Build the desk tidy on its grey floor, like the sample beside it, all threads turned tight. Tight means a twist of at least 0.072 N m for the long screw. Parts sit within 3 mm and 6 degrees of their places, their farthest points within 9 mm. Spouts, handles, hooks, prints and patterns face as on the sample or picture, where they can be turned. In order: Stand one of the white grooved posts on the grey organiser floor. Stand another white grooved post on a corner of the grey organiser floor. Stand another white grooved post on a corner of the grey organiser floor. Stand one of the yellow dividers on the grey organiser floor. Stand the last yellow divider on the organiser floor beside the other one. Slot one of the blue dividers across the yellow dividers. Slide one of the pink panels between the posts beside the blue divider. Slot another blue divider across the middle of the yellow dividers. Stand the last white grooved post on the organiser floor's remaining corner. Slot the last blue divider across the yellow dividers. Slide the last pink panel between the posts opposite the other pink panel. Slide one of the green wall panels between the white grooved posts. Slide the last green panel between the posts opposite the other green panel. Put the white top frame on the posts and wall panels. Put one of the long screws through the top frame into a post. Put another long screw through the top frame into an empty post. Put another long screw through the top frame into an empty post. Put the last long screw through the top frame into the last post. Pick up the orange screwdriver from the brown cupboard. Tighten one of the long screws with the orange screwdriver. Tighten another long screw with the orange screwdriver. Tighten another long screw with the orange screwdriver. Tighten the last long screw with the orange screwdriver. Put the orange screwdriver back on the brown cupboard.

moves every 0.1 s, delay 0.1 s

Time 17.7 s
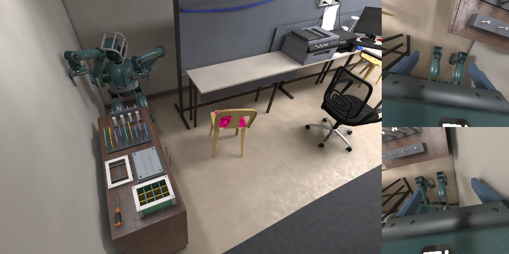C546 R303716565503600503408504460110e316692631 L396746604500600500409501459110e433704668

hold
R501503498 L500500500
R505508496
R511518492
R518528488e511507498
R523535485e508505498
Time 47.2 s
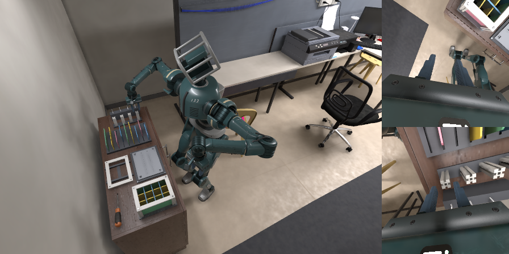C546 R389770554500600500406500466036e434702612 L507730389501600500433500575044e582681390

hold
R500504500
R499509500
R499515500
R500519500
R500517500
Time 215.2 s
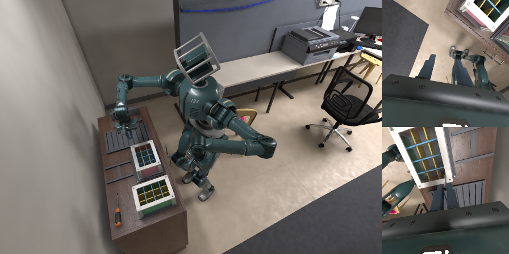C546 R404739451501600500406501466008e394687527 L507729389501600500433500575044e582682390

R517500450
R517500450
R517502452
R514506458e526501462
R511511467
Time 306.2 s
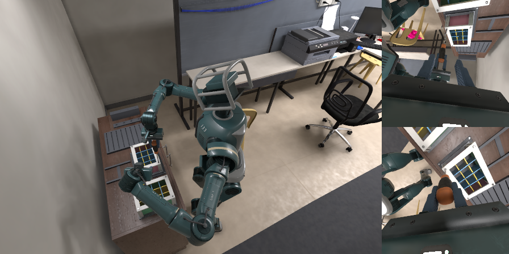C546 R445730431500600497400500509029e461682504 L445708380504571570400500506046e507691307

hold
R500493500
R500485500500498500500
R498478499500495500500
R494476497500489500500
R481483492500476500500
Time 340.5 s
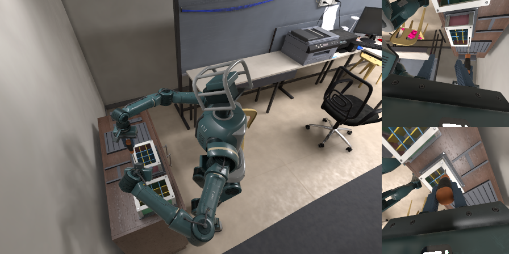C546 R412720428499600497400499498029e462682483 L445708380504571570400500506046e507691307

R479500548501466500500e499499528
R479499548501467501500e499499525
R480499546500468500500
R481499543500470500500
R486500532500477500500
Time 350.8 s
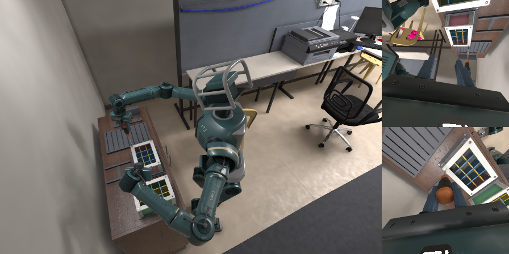C546 R399728464500600500597500477029e461686503 L445708380504571570400500506046e507691307

R500499500500441500500
R500500500500441500500
R500500500500440500500e501498503
R501500500501440500500
R500499501501440500500
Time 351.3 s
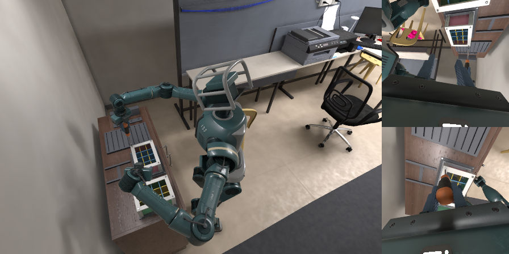C546 R399727464499600500556501583029e461686504 L445708380504571570400500506046e507691307

R500500501500440500500
R500500500500441500500
R500500500500441500500e501499502
R500500500500440500500
R500499501500440500500
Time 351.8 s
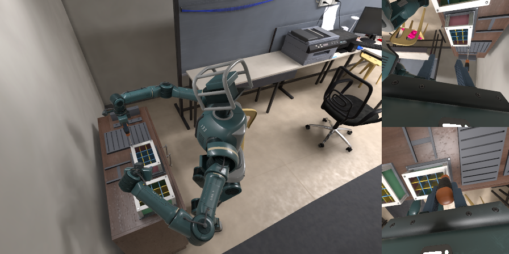C546 R399727464498600499462500592029e461687505 L445708380504571570400500506046e507691307

R500500500500441500500
R500500500500441500500e501498500
R500500500501441501500
R499499500500440501500
R500500500500440500500
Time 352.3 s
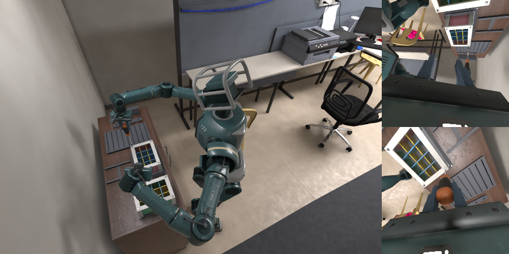C546 R399727464499600498400499497029e461686505 L445708380504571570400500506046e507691307

R500500500500440500500e500499498
R500501499500440500500
R500503499500445500500
R500507500500468500500
R500509500500495501500
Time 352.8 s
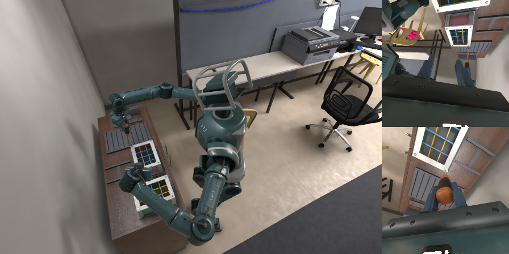C546 R399728464501600498456499410029e460687503 L445708380504571570400500506046e507691307

R500506500500517501500
R500502500500531500500e500498501
R500501500500543499500
R500501500500551500500
R500501500500554500500
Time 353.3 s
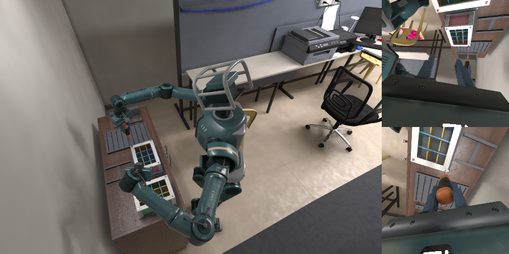C546 R399730464500600498429499429029e460688504 L445708380504571570400500506046e507691307

R500501501499556500500e500499504
R500501501500556500500
R500501500500556500500
R500501500500555500500
R500501500500555500500e500499500
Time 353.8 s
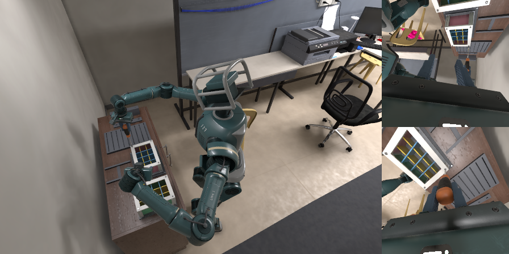C546 R399730464499600498403499524029e460688506 L445708380504571570400500506046e507690307

R500501500500556500500
R500501500500556500500
R500501500500556500500
R499501500500556500500e500498498
R499501500500556500500
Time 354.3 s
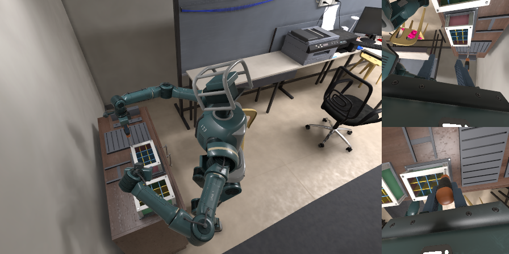C546 R399730464498600499460500592029e461688506 L445708380504571570400500506046e507691307

R500501500500555500500
R500501501500555500500
R500501501500556500500e500499499
R499501501500556500500
R500501500500556500500
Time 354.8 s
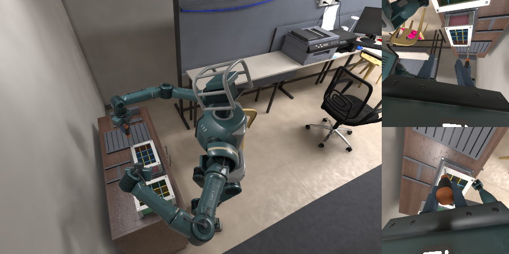C546 R399730464499600500566501575029e460688505 L445708380504571570400500506046e507691307

R500501500500556500500e499498497
R500501500500556500500
R499501500500556499500
R499500500500552499500
R500496500500532500500
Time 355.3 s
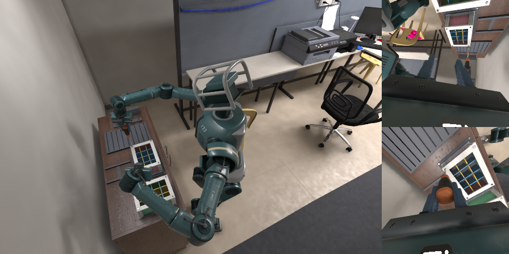C546 R399730464500600500598500482029e460688503 L445708380504571570400500506046e507691307

R501492500500508500500
R501491500500478500500
R500494499500453500500e501494499
R500497500500442500500e501495501
R500499500500441500500
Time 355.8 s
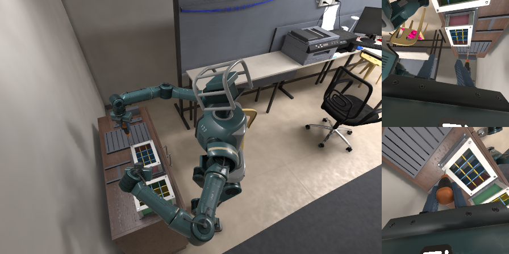C546 R399728464500600500599500487029e460686503 L445708380504571570400500506046e507691307

R500500501500441500500
R500500500500441500500
R500500500500441500500e501500503
R500500500500440500500
R500499500500440501500
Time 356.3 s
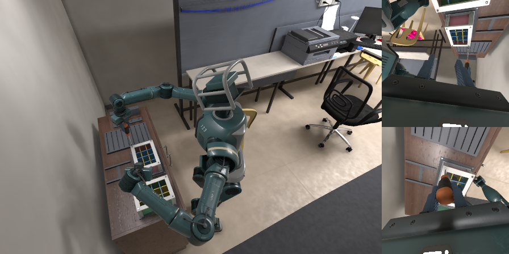C546 R399727464499600500556500583029e460687504 L445708380504571570400500506046e507691307

R500500500500440500500e501498502
R500500501500441500500
R500499500500441500500
R500500500500440500500
R500500500501441500500
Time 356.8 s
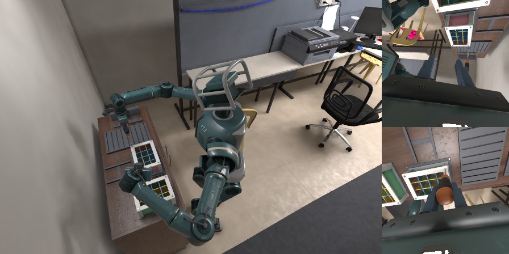C546 R399727464498600498452501587029e461687505 L445708380504571570400500506046e507691307

R500500500500441501500e499498500
R500500500500440501500
R500499501500440500500
R500500500500440500500
R500500500500441500500e500498499
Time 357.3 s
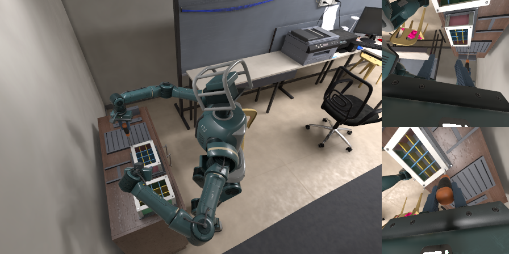C546 R399727464499600498400499496029e461687505 L445708380504571570400500506046e507691307

R500500500500440500500
R500501499500440501500
R500504499500445501500
R499502500500465500500
R500500500500487500500
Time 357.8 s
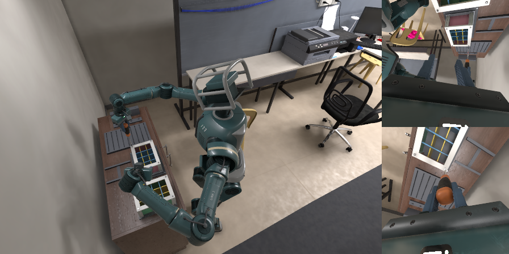C546 R399728464500600498448498415029e460688504 L445708380504571570400500506046e507690307

hold
R500500500500500500500
hold
hold
R500504500500503500500
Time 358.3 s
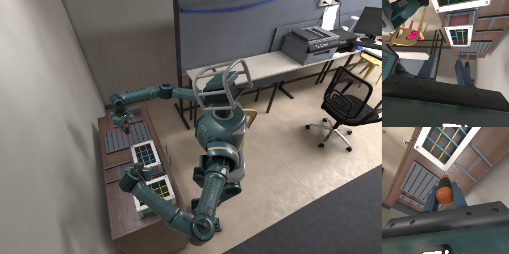C546 R399729464501600498467498406029e460688503 L445708380504571570400500506046e507690307

R500507500500508500500
R500506500500519500500e500500502
R500502500500531500500e501498503
R500501500500542500500
R500501500500550500500
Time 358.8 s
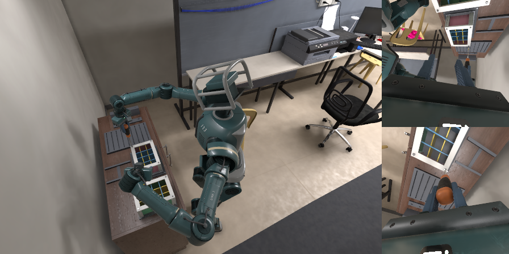C546 R399730464500600498442498418029e460688504 L445708380504571570400500506046e507690307

R500501500500555500500
R500501501500556500500e501499503
R500501501499556500500
R500501501500556500500
R499501500500556500500
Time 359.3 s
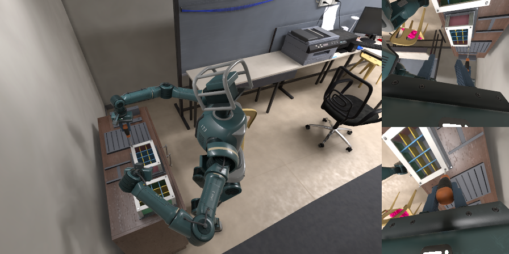C546 R399730464499600498400499492029e461688506 L445708380504571570400500506046e507691307

R500501500500555500500e500498501
R500501500500556500500
R500501500500556500500
R499501500500556500500
R499501500500555500500e499498497
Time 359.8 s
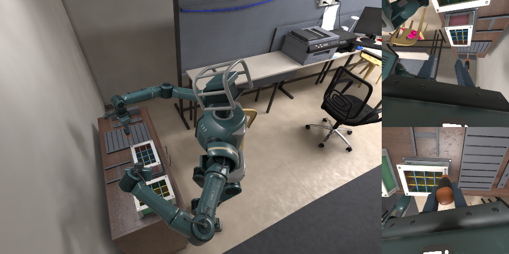C546 R399730464498600498451501587029e461688506 L445708380504571570400500506046e507691307

R500501500500556500500
R500501500500556500500
R500501501500556500500
R500501501500556500500e499498498
R500501500500556500500
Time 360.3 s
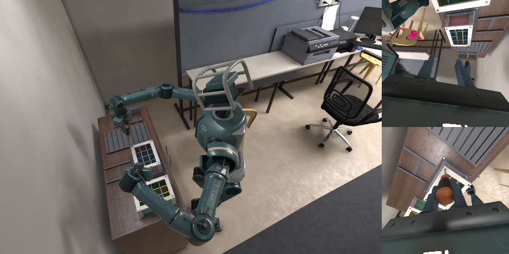C546 R399730464499600500549501587029e460689505 L445708380504571570400500506046e507691307

R499501500501555499500
R499501500501556499500
R500501500500556500500e499499498
R501501501500555500500
R500500501500551500500
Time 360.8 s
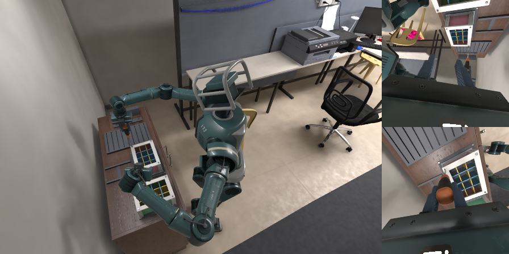C546 R399730464500600500600500502029e460688503 L445708380504571570400500506046e506691307

R500496500501533500500
R500492500501508500500
R500491500501477500500
R500494500500454500500e500495499
R500497500500443500500e500496501
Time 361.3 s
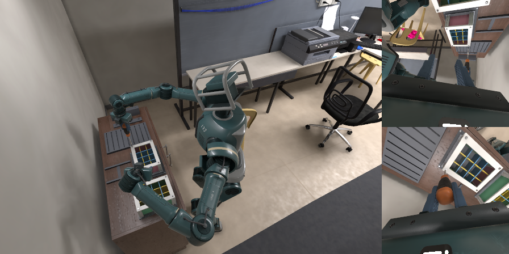C546 R399728464500600501595500468029e460687503 L445708380504571570400500506046e506691307

R500499500500441500500
R500500500500440500500
R500500500500440500500
R501500500500441500500e500497503
R501500500500441500500
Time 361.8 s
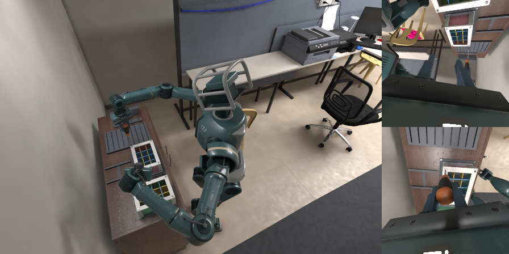C546 R399728464499600500573501569029e460687504 L445708380504571570400500506046e507691307

R500499501500441500500
R500500501501441500500
R500500500501441500500
R500500500500440500500e499498500
R500499500500440500500
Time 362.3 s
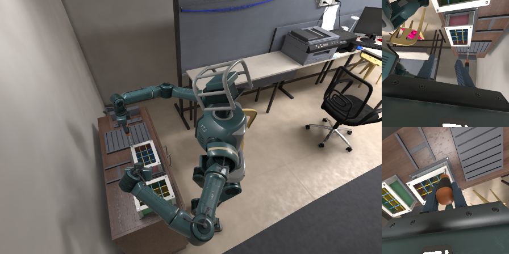C546 R399728464498600499472500596029e461687505 L445708380504571570400500506046e507691307

R499499500500440500500
R500500500500440500500
R500500500500440500500e501499501
R500500500501441501500
R500499500501441501500
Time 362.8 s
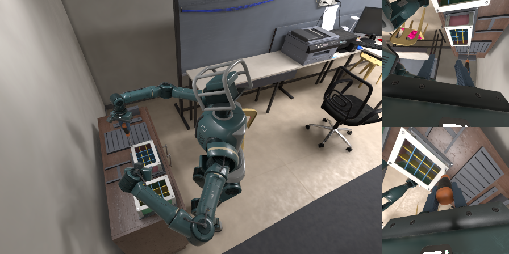C546 R399728464499600497404500529029e461687505 L445708380504571570400500506046e507691307

R500500499500441500500
R499500500500440500500e499498496
R500502500500440500500
R500503499500445500500
R500507499500468500500
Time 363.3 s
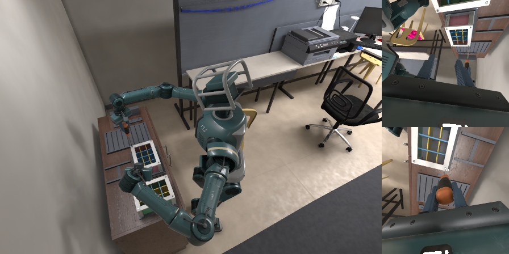C546 R398728464500600498440498420029e460687504 L445708380504571570400500506046e507691307

R500508500500495500500
R500506501500517500500
R500502500500530500500e501499503
R500501500500542500500
R500501500500551500500
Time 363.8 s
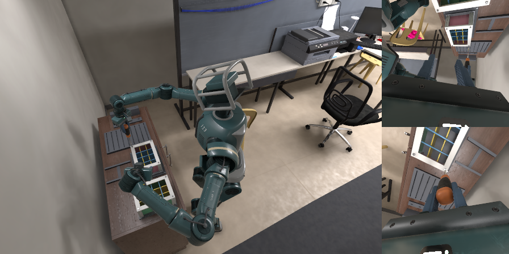C546 R399731464501600498443498418029e460689504 L445708380504571570400500506046e507691307

R500501500500555500500
R500501501500556500500e500499502
R500501501500556500500
R500501501500556500500
R500501500500555500500
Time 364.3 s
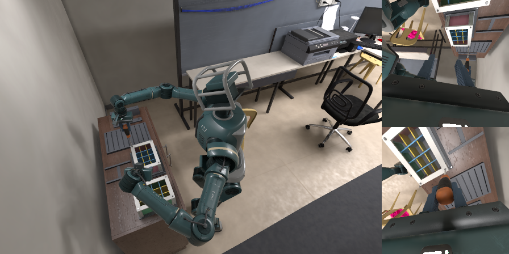C546 R399731464499600498400499503029e460689505 L446708380504571570400500506046e507691307

R500501500500555500500e501498502
R500501500500556500500
R500501501500556500500
R500501500500556500500
R500501500500556500500e500498499
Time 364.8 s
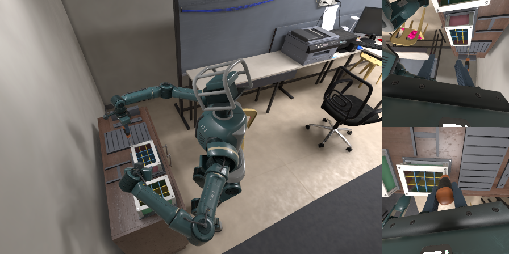C546 R399731464498600498451500587029e460689506 L445708380504571570400500506046e507691307

R500501500500556500500
R499501500500555500500
R499501500500555499500
R500501500500556500500
R500501500500556500500e500499499
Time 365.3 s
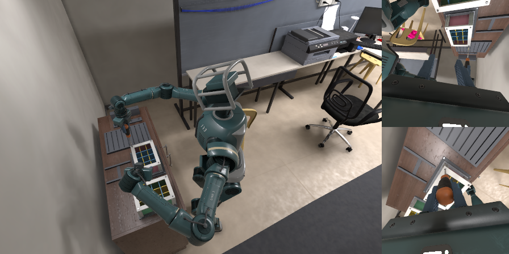C546 R399731464499600500549501587029e460689505 L445708380504571570400500506046e507691307

R500501501500556500500
R500501500500555500500
R500501500500555500500
R500501500500556499500e500498497
R500501500500552499500
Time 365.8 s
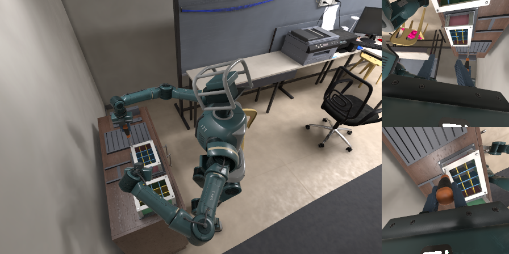C546 R399731464500600500600500503029e460689504 L445708380504571570400500506046e507690307

R500501500501533500500
R500501500501512500500
hold
hold
R500496500
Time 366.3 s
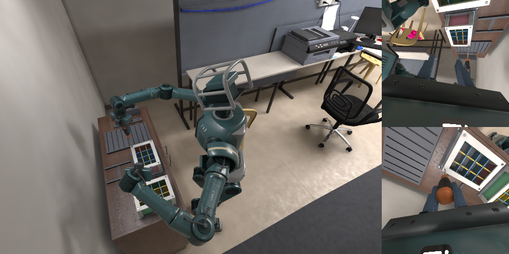C546 R399731464500600500589500454029e460688503 L445708380504571570400500506046e507691307

R500491500500496500500
R500490500500475500500
R500494500500453500500
R500497500500443500500e501497501
R500499500500441500500
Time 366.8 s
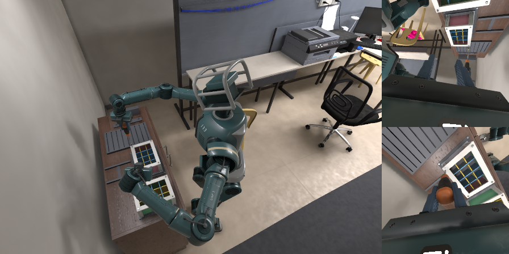C546 R399728464500600500599500488029e460687503 L445708380504571570400500506046e507691307

R500499501500440500500
R501500500501441500500
R500500500501440500500e501498502
R500500500500440500500
R500500500500440500500
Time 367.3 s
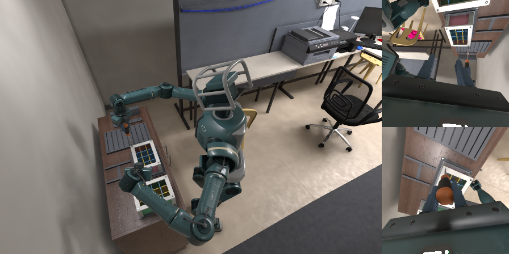C546 R399728464499600501556500583029e460687504 L445708380504571570400500506046e507691307

R500501500500441500500
R500500500500441500500e501498503
R500499500500440500500
R500499501501441500500
R500500500501441500500
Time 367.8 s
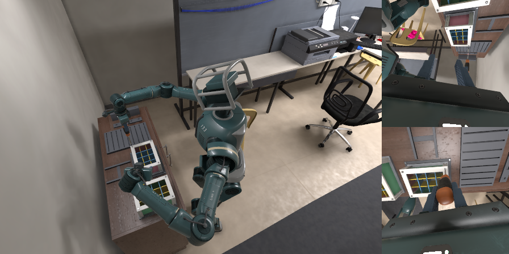C546 R399727464498600498442500581029e461687505 L445708380504571570400500506046e507691307

R500500500500441500500
R500500500500440500500e501498501
R500499500500440500500
R499499500500440500500
R500500499500441500500
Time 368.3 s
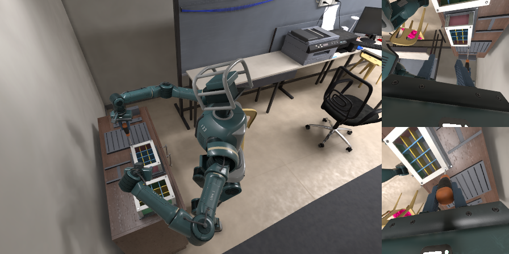C546 R399727464500600498401499485029e461687505 L445708380504571570400500506046e507690307

R500500500500441501500
R500501500500440501500e499498498
R500503500500444500500
R500502499500465500500
R500501499500487500500
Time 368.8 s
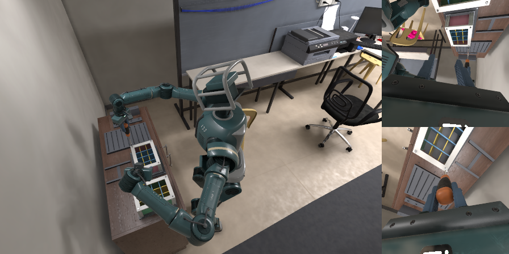C546 R399728464501600498463498407029e460687504 L445708380504571570400500506046e507691307

R500500500
hold
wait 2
R500504500500503500500
R500508500500508500500
R500506500500519500500
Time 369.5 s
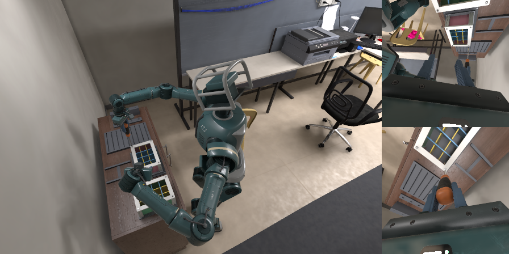C546 R399729464501600498465498406029e460688504 L445708380504571570400500506046e507691307

R500502500500531500500
R500501500500543500500e500498502
R500501501500552500500
R500501501500557500500
R500501501500558500500
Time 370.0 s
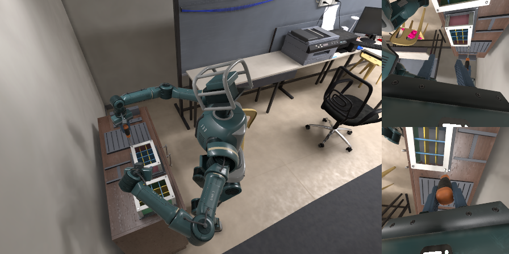C546 R399731464500600498416499445029e460689505 L445708380504571570400500506046e507691307

R500501500500559500500e501499503
R500501500500558500500
R500501500500557500500
R500500500500558500500
R500500500500558500500e500499499
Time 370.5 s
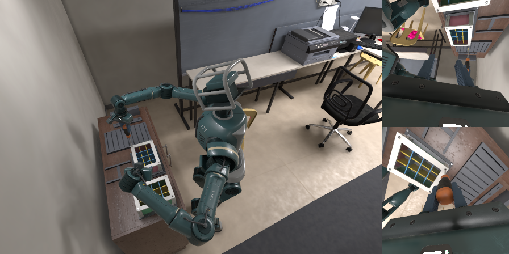C546 R399731464498600498412500547029e460689506 L445708380504571570400500506046e507690307

R500500500500556500500
R500500500500542500500
R500500501500528500500
R500500501500522500500
R500500500500519500500
